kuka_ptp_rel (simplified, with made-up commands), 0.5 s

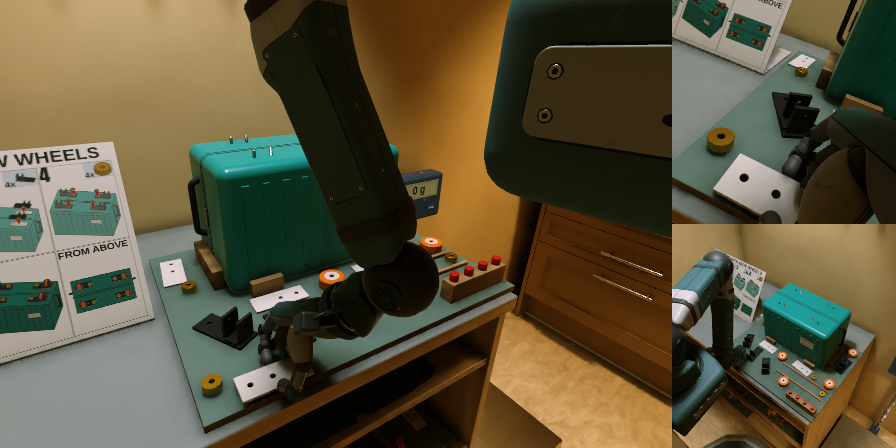R joints -20 85 122 -72 38, 390 155 17, 8 42 -90, 99 -16 1, 24, tips 16 16 108, 18 66 108, 6 44 68. Torso joints 853. Base. Camera 57 334 399, 69 -60 -41, -65 -76 1

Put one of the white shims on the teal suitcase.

PTP_REL {A1 0.58, A2 -8.52, A3 7.87, A4 0.66, A5 -0.07}
GRIP(19.9)
